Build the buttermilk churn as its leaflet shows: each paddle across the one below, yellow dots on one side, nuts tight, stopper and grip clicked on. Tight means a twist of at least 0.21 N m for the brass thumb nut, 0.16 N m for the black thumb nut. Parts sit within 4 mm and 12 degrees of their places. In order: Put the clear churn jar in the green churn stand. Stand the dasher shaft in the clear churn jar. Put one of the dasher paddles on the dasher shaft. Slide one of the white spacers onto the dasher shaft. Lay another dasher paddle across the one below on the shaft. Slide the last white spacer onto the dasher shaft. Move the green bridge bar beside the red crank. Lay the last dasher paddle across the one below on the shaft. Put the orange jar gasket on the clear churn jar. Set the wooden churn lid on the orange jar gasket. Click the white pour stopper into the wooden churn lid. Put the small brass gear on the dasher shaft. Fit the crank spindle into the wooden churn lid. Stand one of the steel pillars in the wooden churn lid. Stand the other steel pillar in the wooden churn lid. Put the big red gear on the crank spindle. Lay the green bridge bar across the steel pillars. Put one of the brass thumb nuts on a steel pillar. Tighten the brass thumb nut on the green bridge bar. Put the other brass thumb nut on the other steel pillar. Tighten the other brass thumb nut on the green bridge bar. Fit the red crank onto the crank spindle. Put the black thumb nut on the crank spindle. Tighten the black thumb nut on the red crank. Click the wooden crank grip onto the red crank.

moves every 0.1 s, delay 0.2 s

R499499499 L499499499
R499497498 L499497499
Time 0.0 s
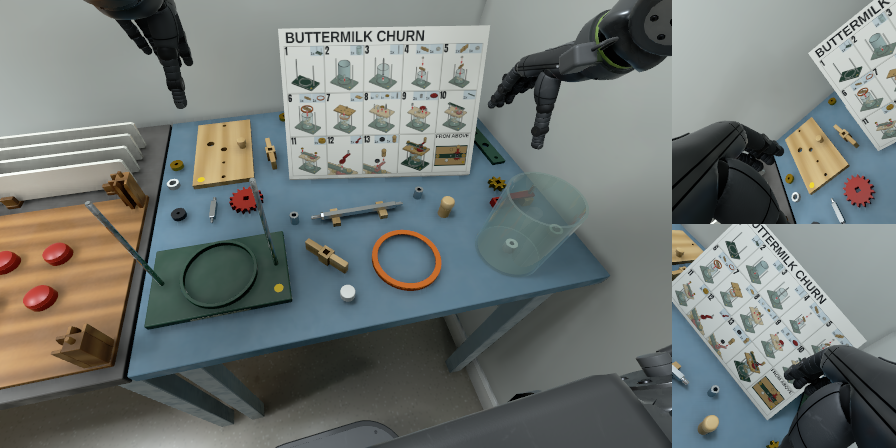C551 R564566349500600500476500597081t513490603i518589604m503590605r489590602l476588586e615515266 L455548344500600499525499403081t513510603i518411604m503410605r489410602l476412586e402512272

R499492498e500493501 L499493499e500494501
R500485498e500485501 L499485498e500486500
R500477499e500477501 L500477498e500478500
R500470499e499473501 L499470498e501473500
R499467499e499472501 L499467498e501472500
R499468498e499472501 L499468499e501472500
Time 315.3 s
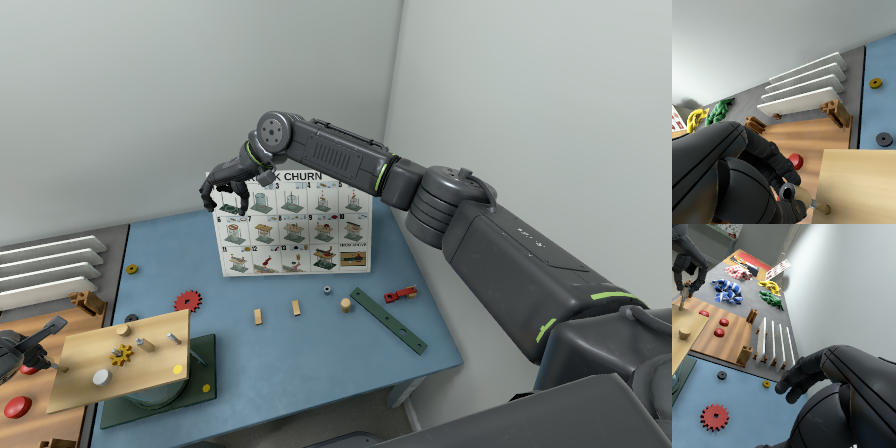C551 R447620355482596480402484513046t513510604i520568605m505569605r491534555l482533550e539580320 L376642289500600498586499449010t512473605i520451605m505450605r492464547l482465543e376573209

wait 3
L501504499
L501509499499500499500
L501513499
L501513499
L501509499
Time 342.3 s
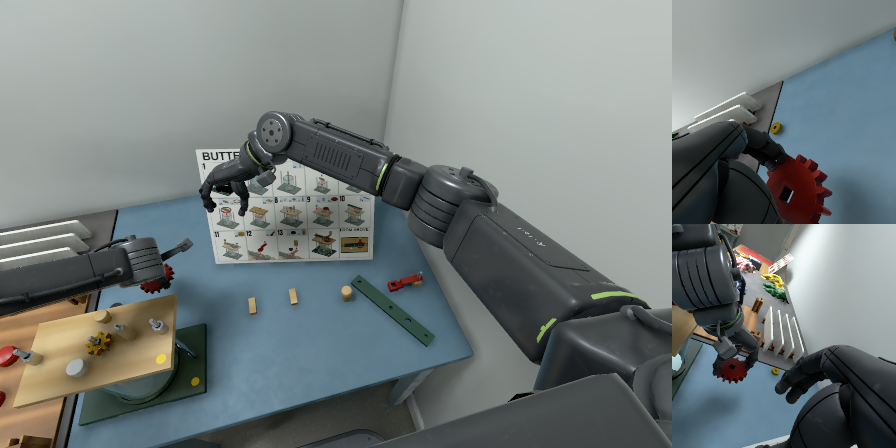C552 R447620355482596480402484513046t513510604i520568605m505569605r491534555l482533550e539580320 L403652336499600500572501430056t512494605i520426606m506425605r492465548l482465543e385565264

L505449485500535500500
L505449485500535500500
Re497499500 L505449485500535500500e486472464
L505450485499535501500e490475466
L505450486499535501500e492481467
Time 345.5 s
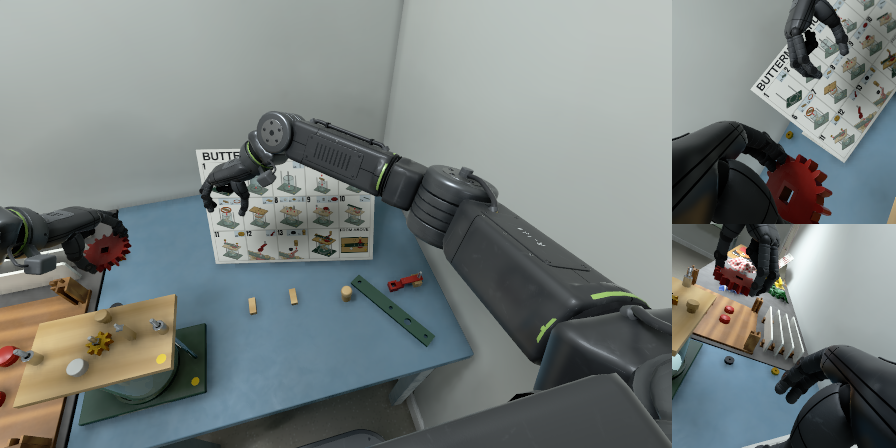C552 R447620355482596480402484513046t513510604i520568605m505569605r491534555l482533550e539580320 L406611324498600501478500402056t512493605i520426606m506425605r492465548l482465543e373562232

L502498500e510537501
Le513541502
Le517546504
L501498499e523552506
Le529555510
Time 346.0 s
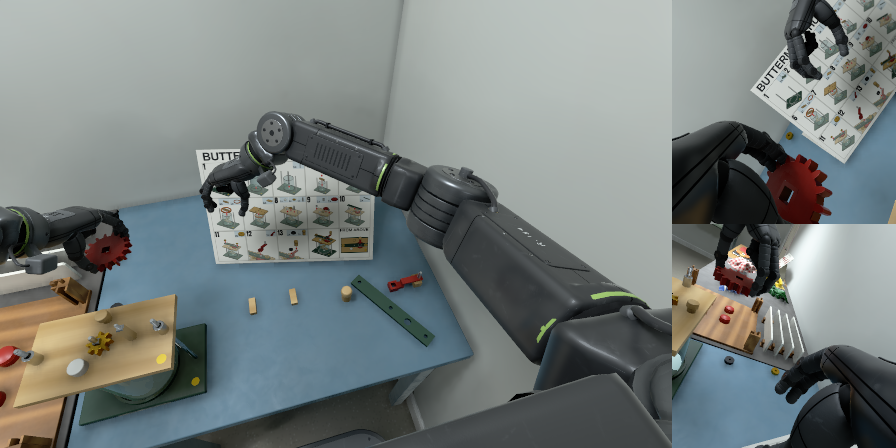C551 R447620355482596480402484513046t513510604i520568605m505569605r491534555l482533550e539580320 L406611324499600501478501403056t512493605i520426606m506425605r492465548l482465543e377580231

Le528547511
L501498499
L501498499
hold
hold
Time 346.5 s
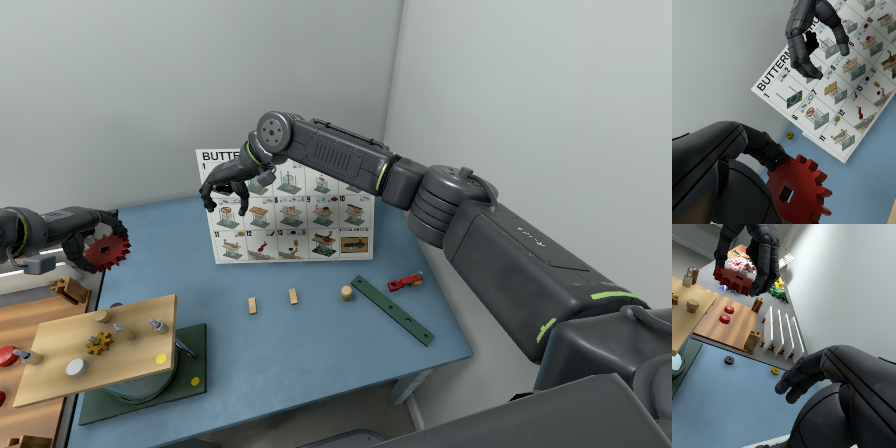C552 R447620355482596480402484513046t513510604i520568605m505569605r491534555l482533550e539580320 L405611324499600501478501402055t512493605i520426606m506425605r492465548l482465543e386595234

hold
L508496479500499500500e489486480
L514495459e476465458
L517495442e468441441
L518498438e472432441
L516504446e482440451
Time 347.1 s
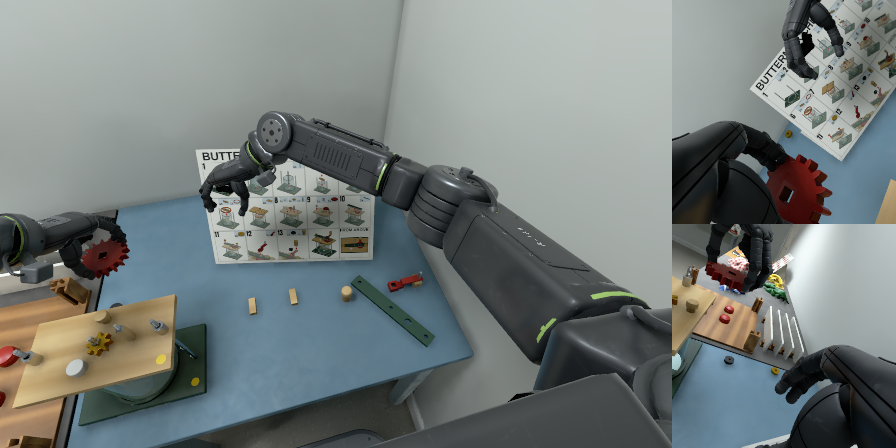C552 R447620355482596480402484513046t513510604i520568605m505569605r491534555l482533550e539580320 L407611319498600501479501402055t512493605i520426606m506425605r492465548l482465543e383592228

L515511458e492460463
L511518475e499483479
L506521488e502499490
L503516496e501504496
L501509498
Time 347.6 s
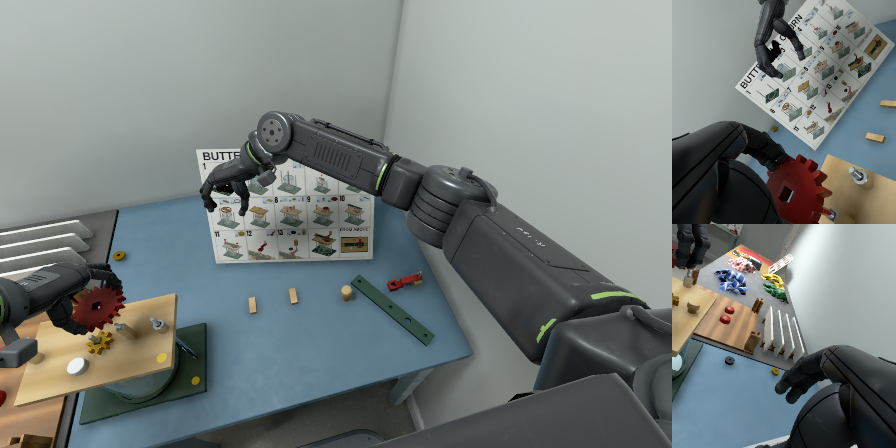C551 R447620355481596480402484513046t513510604i520568605m505569605r491534555l482533550e539580321 L413614299498600501479501402055t512493605i520426606m506425605r492465548l482465543e376571208

hold
hold
L502498498
hold
L501501498
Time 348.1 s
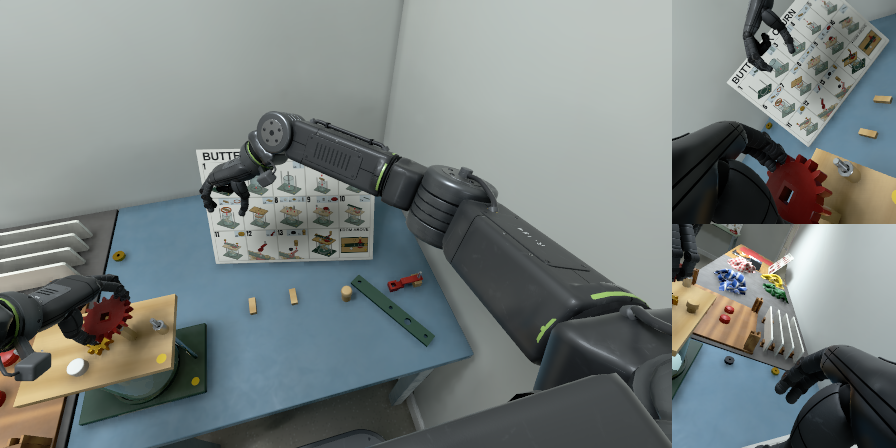C551 R447620355482596480402484513046t513510604i520568605m505569605r491534555l482533550e539580320 L413618299499600501479501402055t512493605i520426606m506425605r492465548l482465543e376572208

L501508497
L502512497
L502511497
L502509498500500501500
L502510499
L502512499
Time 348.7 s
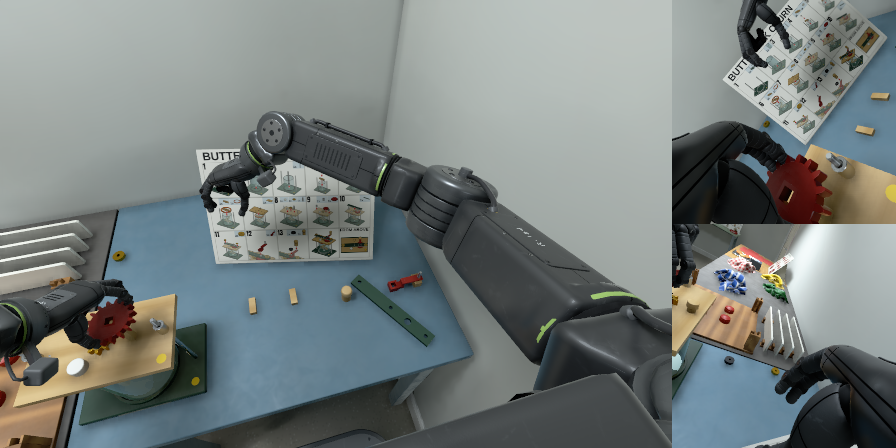C551 R447620355482596480402484513046t513510604i520568605m505569605r491534555l482533550e539580320 L413622298499600501479501402055t512493605i520426606m506425605r492465548l482465543e377574207

L501513499
L501511499
hold
hold
hold
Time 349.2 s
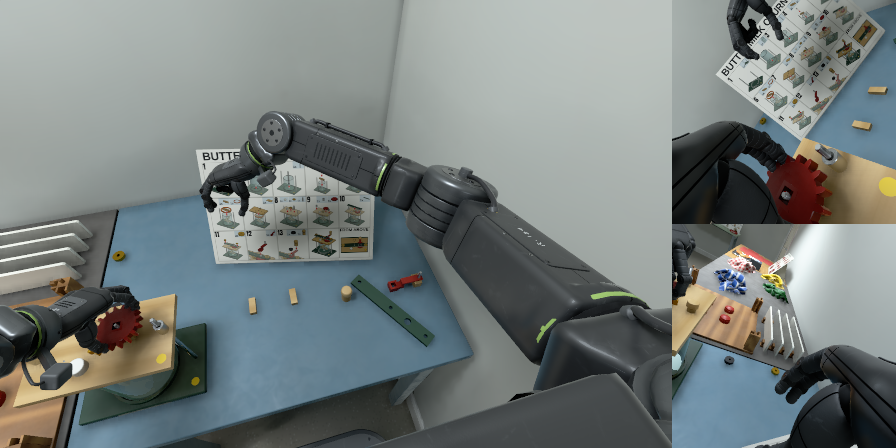C551 R447620355482596480402484513046t513510604i520568605m505569605r491534555l482533550e539580320 L413627298498600501479500402055t512493605i520426606m506425605r492465548l482465543e378578207

hold
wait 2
L500498499
hold
hold
L501498499
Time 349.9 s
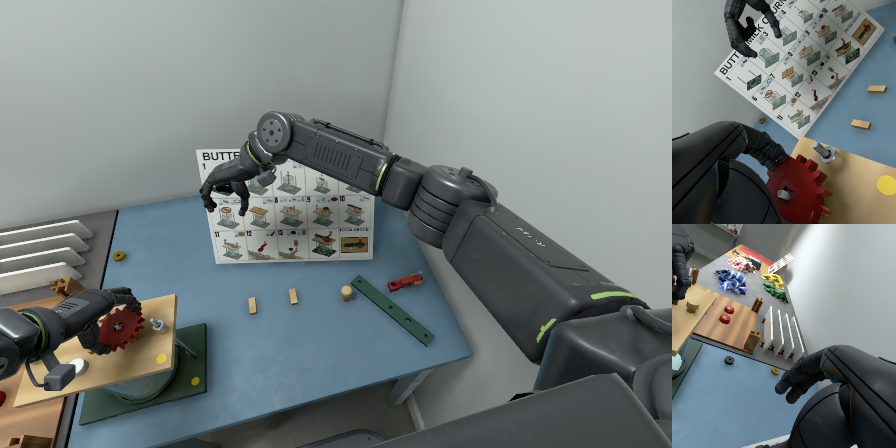C551 R447620355482596480402484513046t513510604i520568605m505569605r491534555l482533550e539580320 L413628298498600501479500402055t512493605i520426606m506425605r492465548l482465543e378578207

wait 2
L502506499500501500500
L502513499500502500500
L501517499
L501516499
L501513499500501501500
L502511499
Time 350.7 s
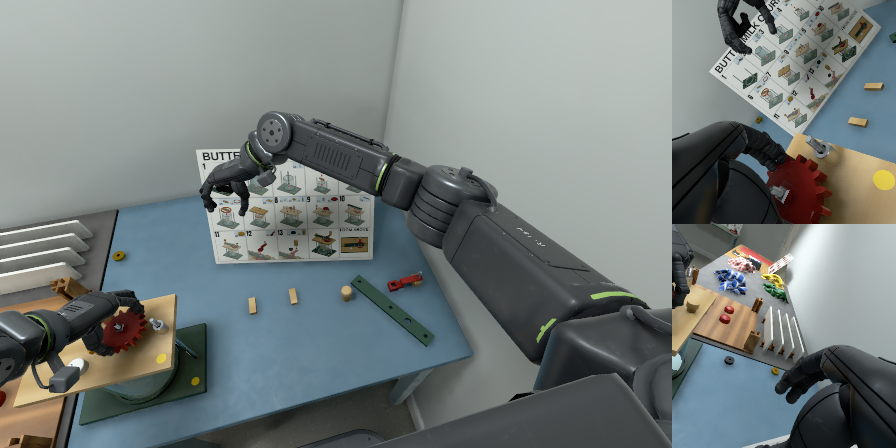C551 R447620355482596480402484513046t513510604i520568605m505569605r491534555l482533550e539580320 L413632298498600501477500403055t512493605i520426606m506425605r492465548l482465543e380581207

L502509499
L502508499500500500500
L501505499
hold
hold
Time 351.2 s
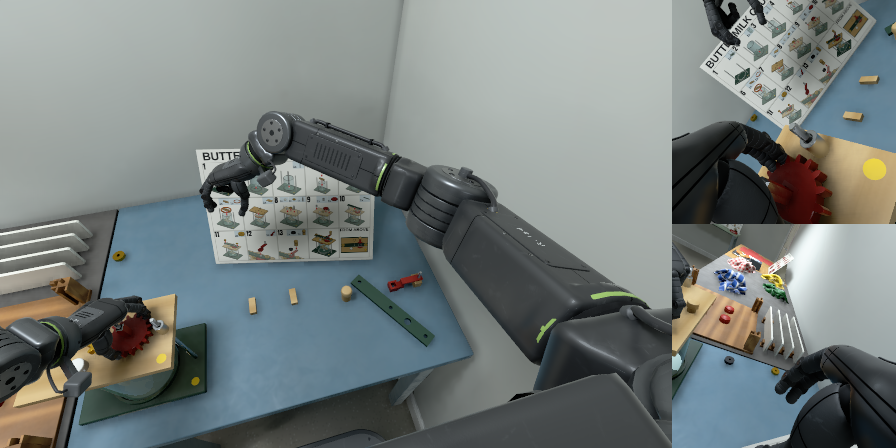C551 R447620355482596480402484513046t513510604i520568605m505569605r491534555l482533550e539580320 L413637298498600500476500403055t512493605i520426606m506425605r492465548l482465543e381584207

hold
L501499499t501488499m500506499r500499499
Lt501493501i500502501m500502500r500500501l500500501
Lt500505501i500495500m500495500r500502503l501501505
Lt500512500i500493500m499491500r500503506l500501504
Lt500513499i500490499m499490500r500501506l501502506
Lt500510498i500492499r500500505
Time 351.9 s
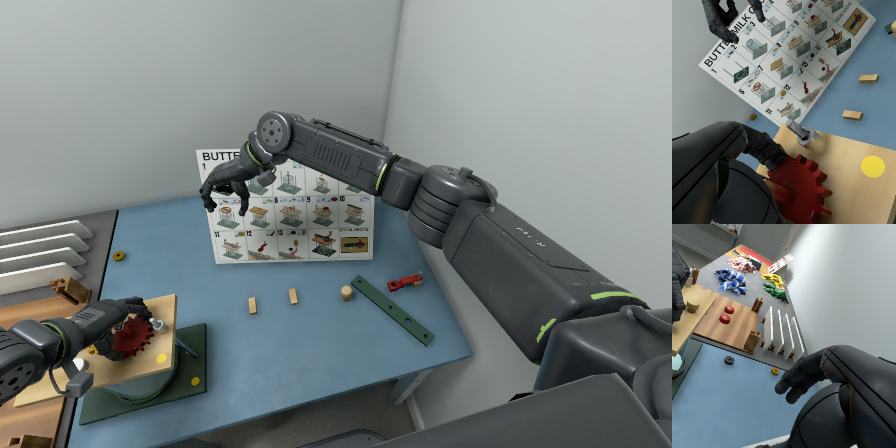C551 R447620355482596480402484513046t513510604i520568605m505569605r491534555l482533550e539580320 L413638298498600500476500403064t512498606i520422606m506421605r492466550l482466546e381584207

Lt500503499i500496500m500498500
Li500499500l500500501
hold
hold
L502483499
L505468500t500496500i500503500m500503500
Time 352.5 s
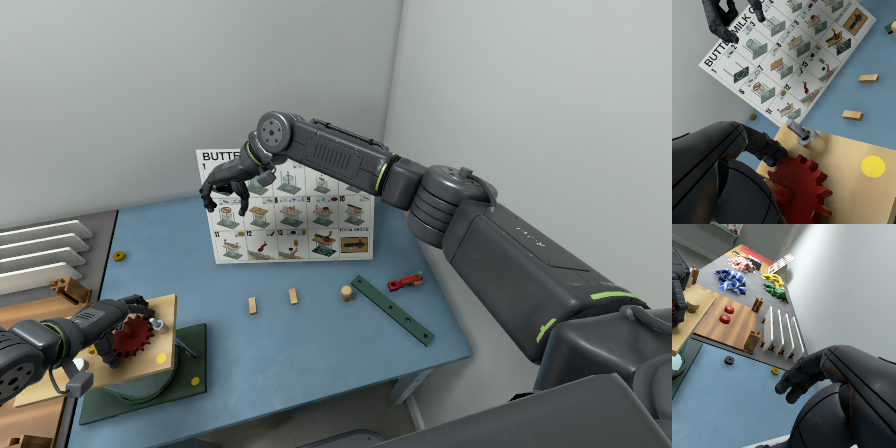C551 R447620355482596480402484513046t513510604i520568605m505569605r491534555l482533550e539580320 L413638298498600500476500403079t512506604i520415605m505415605r492466555l482467550e381584207

L518462504500502500500t500490500i500508500m500508500
L535469508500504500500t500487500i500512500m500512500
L551482512500506500500t500487500i500511500m500512500
L562491516500508499500t500494500i500510500m500510500
L567496518500509499500t500495500i500504500m500505500e523544552
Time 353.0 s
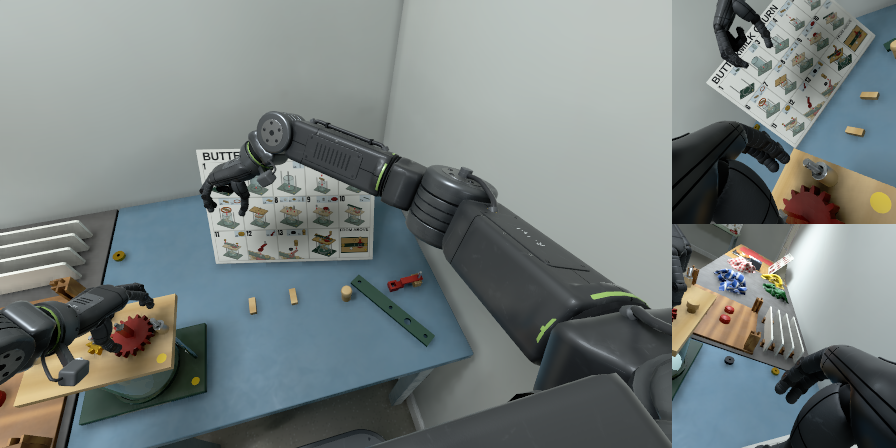C551 R447620355482596480402484513046t513510604i520568605m505569605r491534555l482533550e539580321 L422626301498600500473500404055t512494604i520427605m505426605r492466555l482467550e381586213

L569497519500509499500t500496500i500500499m500501500e520531558
L569498518500509500500t500491500i500501500m500502500r500500499l500500499e517518562
L569498517500508500500t500499500m500501500r499500500l500499500e518511564
L569499517500508499500t501496500i500505500m500504499r500500499l500500499e520505565
L569499517500508499500t500503500i500501500m500501500r500500501l500500501e522500566
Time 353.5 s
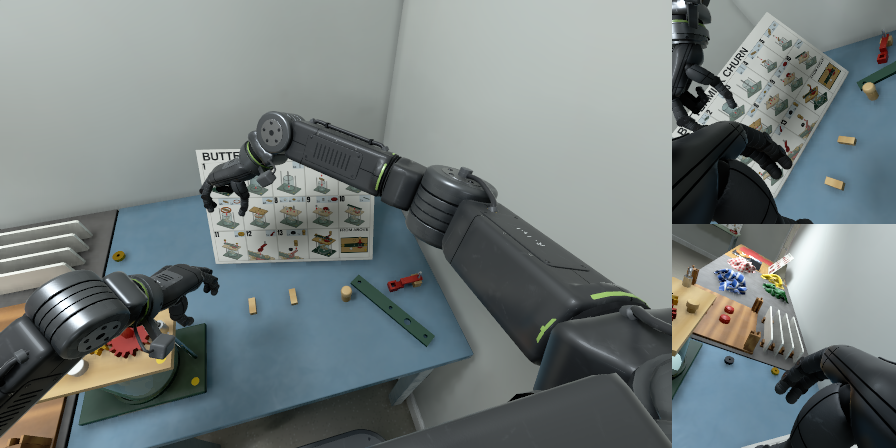C551 R447620355482596480402484513046t513510604i520568605m505569605r491534555l482533550e539580320 L449626308498600500461499408042t512486604i520431605m505432605r492466555l482467550e389600236

L569499517500509499500e525494566
L569500517500509499500t500503500e528488566
L568503517500509499500e531484563
L567508517500509499500e534481559
L565517516500508499500e537482552
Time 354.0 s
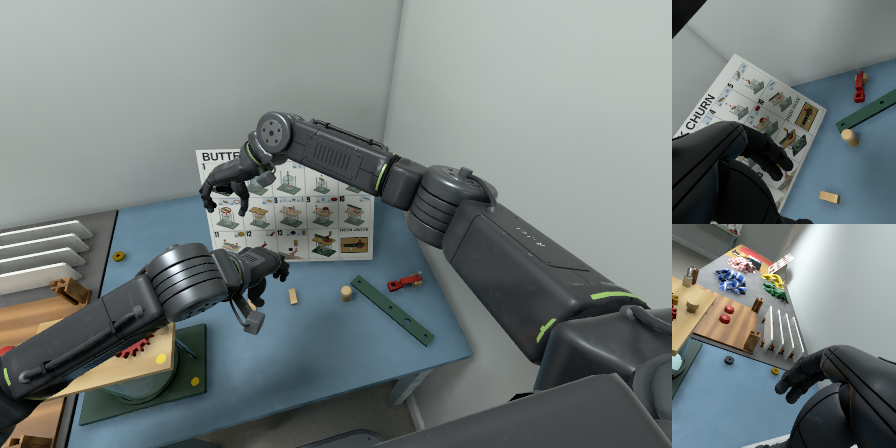C552 R447620355482596480402484513046t513510604i520568605m505569605r491534555l482533550e539580320 L478626316498600500450499413043t513488604i520433605m505433605r492466556l482467551e401597263

L561526516500507499500e541492540
L556535514500507498500e543505526
L552543513500506498500e545516515
L549548512501506498500e545520508
L547551511501505498500e547524501
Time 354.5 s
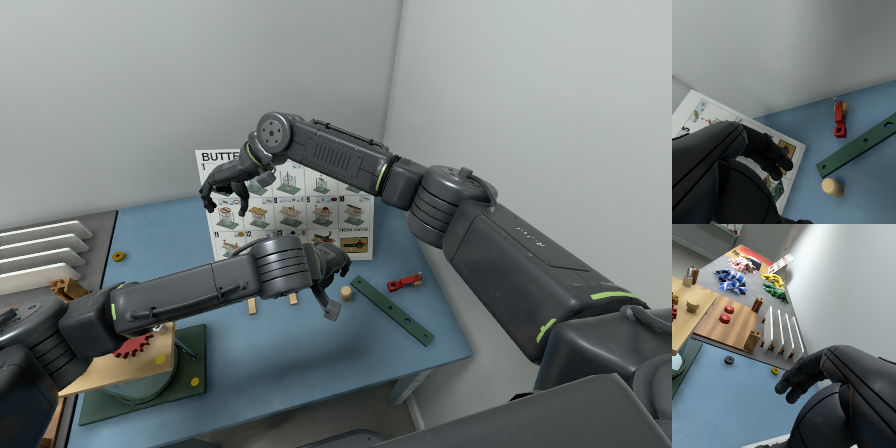C552 R447620355481596480402484513046t513510604i520568605m505569605r491534555l482533550e539580320 L503637322498600500441499419044t513489604i520432605m505433605r492466556l482467551e418595280

L546552511501505499500e549523498
L545553511500505499500
L545552511500505499500
L543551510500505498500
L538545509501505498500
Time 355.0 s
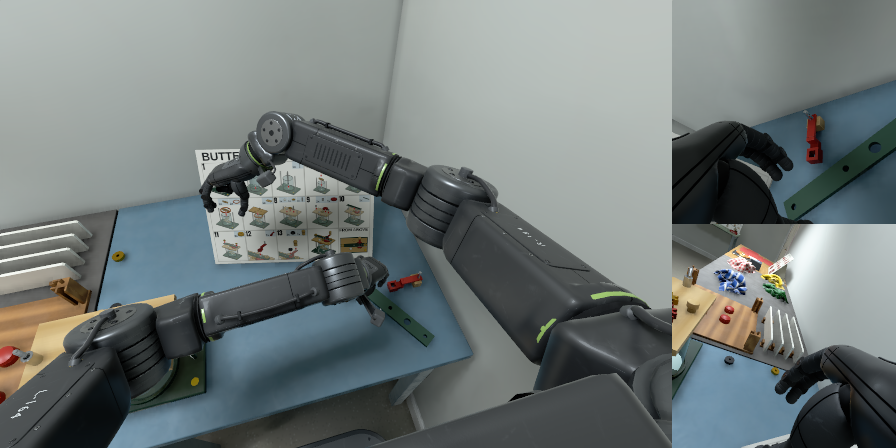C552 R447620355481596480402484513046t513510604i520568605m505569605r491534555l482533550e539580320 L522658328498600499435499424044t513489604i520432605m505433605r492466556l482467551e439603281

L531537506
L519523503501502499500
hold
L502504499
L499501499
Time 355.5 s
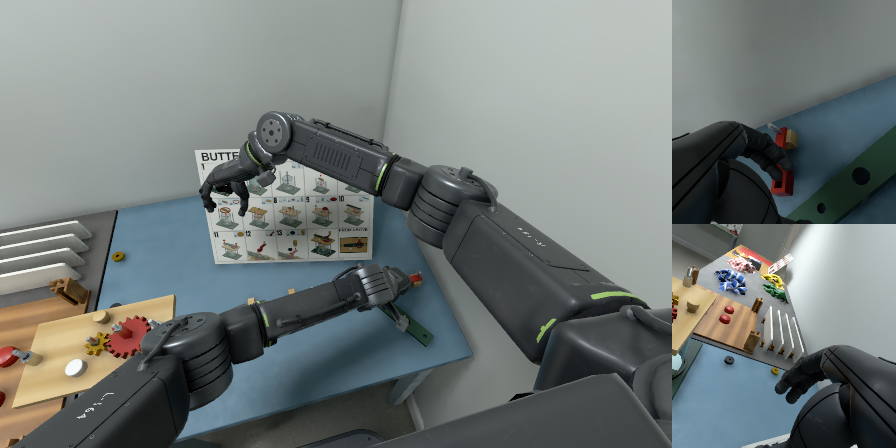C552 R447620355481596480402484513046t513510604i520568605m505569605r491534555l482533550e538580320 L534672331499600500431500428044t513489604i520432605m505433605r492466556l482467551e455605279

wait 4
L499500499
hold
hold
L499500498
hold
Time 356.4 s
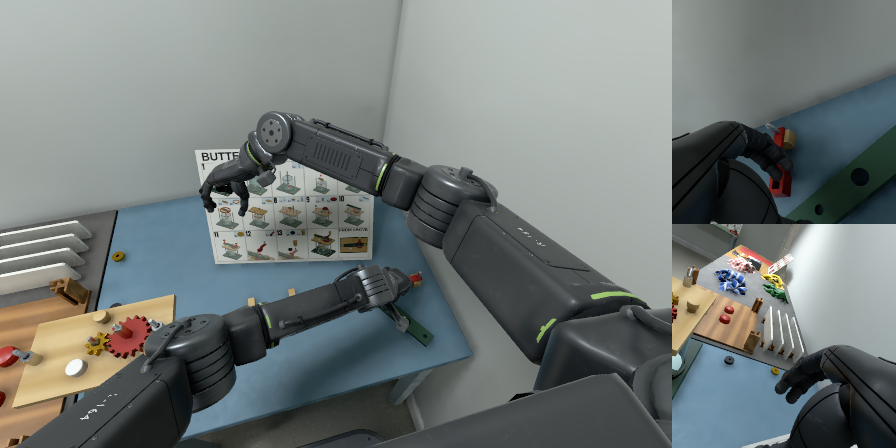C552 R447620355481596480402484513046t513510604i520568605m505569605r491534555l482533550e538580320 L534673331500600500431500427044t513489604i520432605m505433605r492466556l482467551e456605279

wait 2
L499507498
L499515498
L499520497
L499519497
L499517498
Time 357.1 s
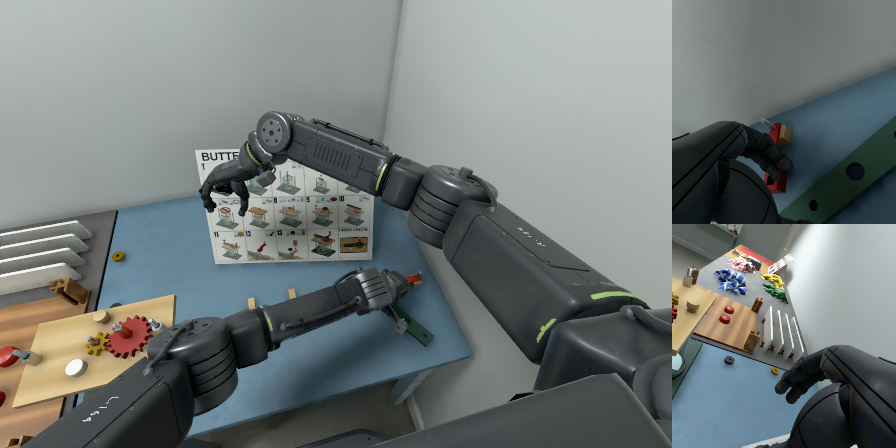C552 R447620355481596480402484513046t513510604i520568605m505569605r491534555l482533550e538580320 L533677330500600500431500427044t513489604i520432605m505433605r492466556l482467551e457606277

L499516498t500497500i500503500m500503500
L499511499t500495500i500505500m500505500
L500505499500501500500t500495500i500505500m500505500
Lt500495500i500505500m500505500
L499499499500500500500t500496500i500505500m500505500
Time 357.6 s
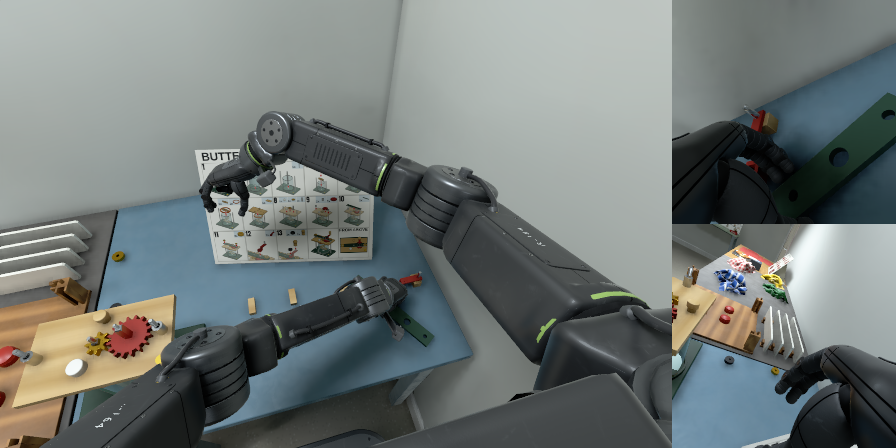C552 R447620355481596480402484513046t513510604i520568605m505569605r491534555l482533550e538580320 L533683330500600500431500427037t513486604i520436605m505436605r492466556l482467551e460607276

Lt500496500i500505500m500505500
Lt500501500i500505500m500505500
Lt500498499i500501499m500502499l500500499
Lt500491498i500503499m500503498r500500498l500500498
Lt501484497i499504499m500505498l501500498
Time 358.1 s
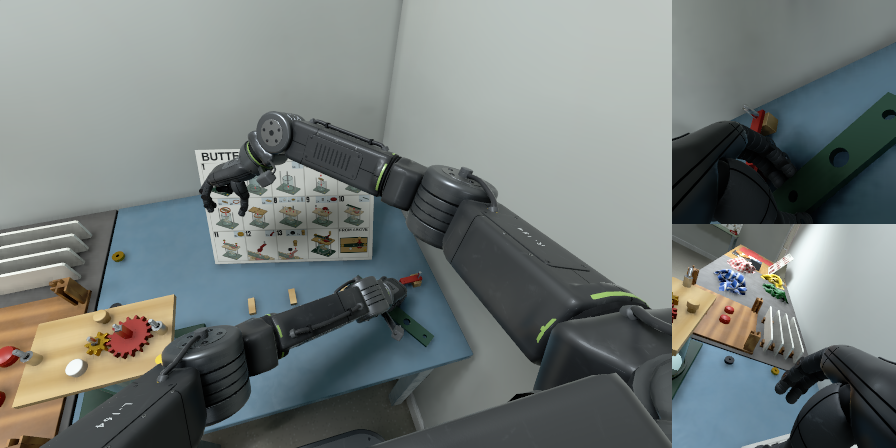C552 R447620355481596480402484513046t513510604i520568605m505569605r491534555l482533550e538580320 L533683330500600500431500428030t513484605i520442606m505442606r492466556l482467551e461607276

Lt501483497i499506499m500506498r500500497l501500498
L500499499t501485497i499507499m500507498l501500498
L500498499i499508498m500508497r500500498
L500494499r500500498l500500498
L500488498r500500498l500500498
L499480498
L499475498r500500498l500499498e486494509
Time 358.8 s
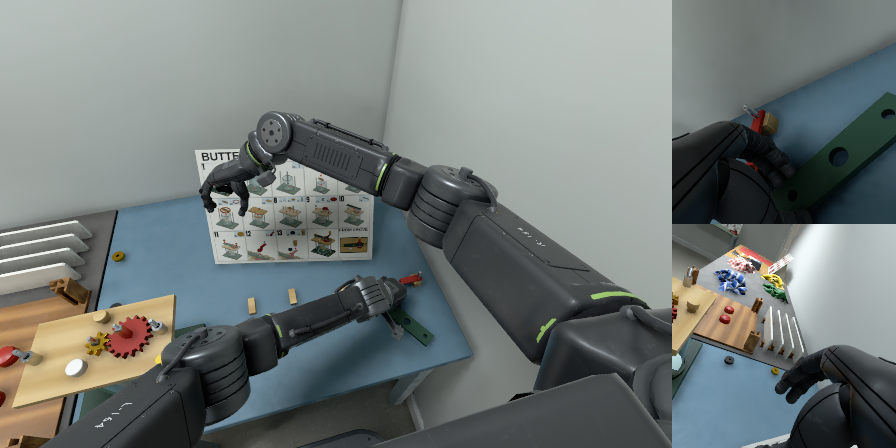C552 R447620355481596480402484513046t513510604i520568605m505569605r491534555l482533550e538580320 L533682330500600500431500428027t513481604i519441605m505441605r492467551l482467546e460607276

L500479499
L500487499
Lm500507498r500499498l500499498
hold
hold
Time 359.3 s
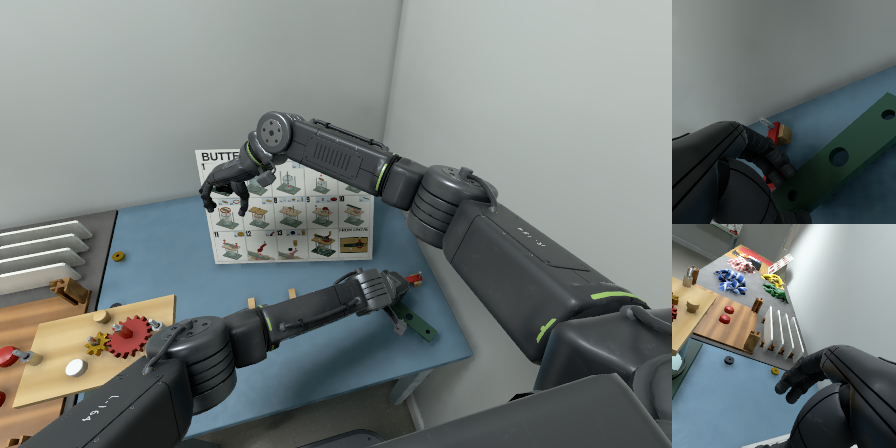C552 R447620355481596480402484513046t513510604i520568605m505569605r491534555l482533550e538580320 L533675330500600500431500428027t513481604i519442605m505441605r492466549l482466544e456605278

L489478496500499500500
L478456493500498500500r499499499
L468439491500497500500
L465434490500497500500
L465433489500497500500e452482509
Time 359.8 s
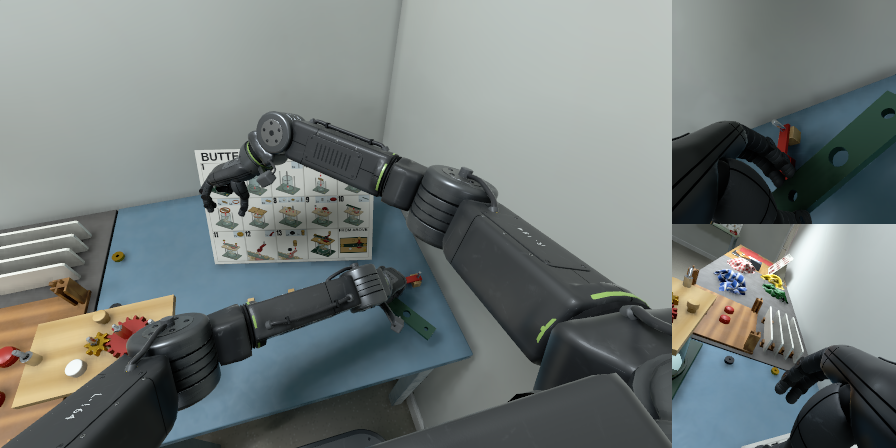C552 R447620355481596480402484513046t513510604i520568605m505569605r491534555l482533550e538580320 L529667329500600500432500427027t513481604i519442605m506441605r492465547l482465543e450605279

L466433489500497500500e457478510
L467432490499497500500e460475509
L467433490499497500500e464474508
L465434490499497500500e463466510
L461437489499497501500e458453512
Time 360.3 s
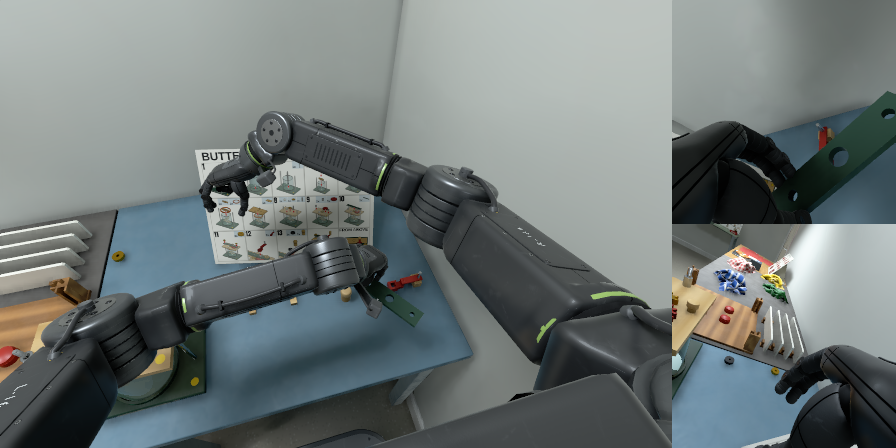C552 R447620355481596480402484513046t513510604i520568605m505569605r491534555l482533550e539580320 L514636325501600500436501423027t513481604i519442605m506441605r491465547l482465543e427596283

L454444487499496501500e451440510
L446453485499495501500e446441499
L438468482499494501500e441457482
L433480481499494500500e441474466
L429491480499493500500e441485453
